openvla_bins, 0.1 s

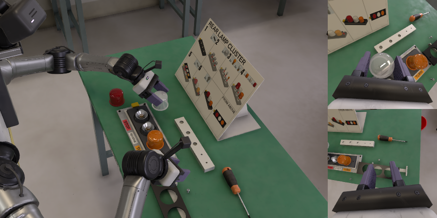R 41 172 1133, 56 20 80, 61 56 -56, 36. L -12 -48 1513, 74 63 24, -34 66 -67, 56. Base. Camera 1979, 1 -71 -70

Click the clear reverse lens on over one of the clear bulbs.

128 128 128 128 128 128 99 120 139 118 128 134 136 120 128 128 128
